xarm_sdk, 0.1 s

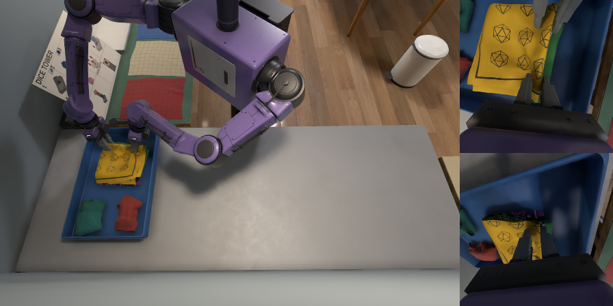R 527 -266 840, 12 29 -95, -75 -60 -28, 21. L 455 -182 831, 43 -11 -89, -72 -64 -27, 21. Base. Camera 519 434 1757, -30 -29 -91, -67 75 -1
right.set_servo_cartesian([527.0, -266.4, 839.6, -163.8, 8.2, -48.6])
right.set_gripper_position(188)
left.set_servo_cartesian([454.8, -181.7, 831.1, -163.4, -21.2, -54.3])
left.set_gripper_position(188)
base.move(0.0, 0.0, 0.0)

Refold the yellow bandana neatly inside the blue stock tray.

right.set_servo_cartesian([523.4, -269.0, 841.4, -163.8, 8.3, -49.0])
right.set_gripper_position(257)
left.set_servo_cartesian([451.2, -184.4, 831.9, -163.3, -20.9, -54.4])
left.set_gripper_position(251)
base.move(0.1, 0.0, 0.0)
